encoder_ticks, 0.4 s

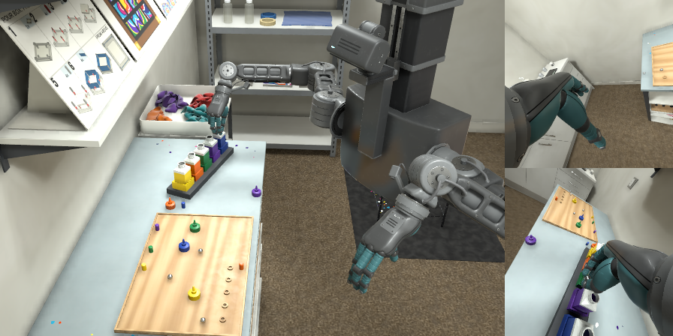R joints 96 134 -94 99 120 -76 -69, 190 -667 170, 1 0 -100, 88 48 1, 8, tips 16 36 124, 24 58 125, 7 60 125, -10 43 56. L joints 81 79 -46 123 82 -93 41, 451 339 378, 1 0 -100, -100 0 -1, 96, tips 15 12 123, 21 -106 124, 4 -106 125, -13 -107 122. Torso joints 509. Base. Camera 1088 811 1103, -49 -69 -54, -81 58 0
3144,3578,982,3171,3416,1185,1268,8,16,36,124,24,58,125,7,60,125,-10,43,56,2971,2945,1520,3452,2982,994,2517,96,15,12,123,21,-106,124,4,-106,125,-13,-107,122,509,0,0,2048

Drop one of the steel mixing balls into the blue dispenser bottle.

3146,3539,985,2981,3426,1143,1204,0,16,46,122,23,55,124,6,54,123,-10,43,56,2972,2945,1520,3452,2982,993,2516,96,15,12,123,21,-106,124,4,-106,125,-13,-107,122,509,0,0,2048
